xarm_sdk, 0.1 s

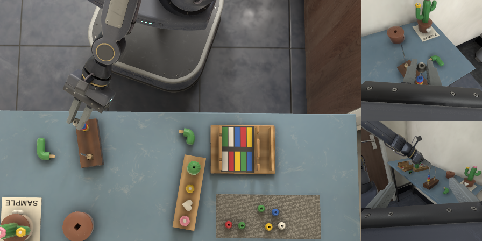R 356 -317 277, 34 93 -11, 94 -33 11, 110. L 536 19 180, 80 -18 -57, -22 -98 -1, 18. Base. Camera 604 321 1434, -12 -5 -99, -34 94 0
right.set_servo_cartesian([356.4, -316.6, 276.6, 135.4, -81.1, 114.9])
right.set_gripper_position(850)
left.set_servo_cartesian([536.2, 18.7, 180.3, -179.3, -55.4, -13.2])
left.set_gripper_position(143)
base.move(0.0, 0.0, 0.0)

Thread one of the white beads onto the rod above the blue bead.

right.set_servo_cartesian([356.5, -316.8, 276.5, 135.2, -81.0, 115.1])
left.set_servo_cartesian([535.7, 18.2, 170.1, -179.3, -55.4, -13.2])
left.set_gripper_position(113)
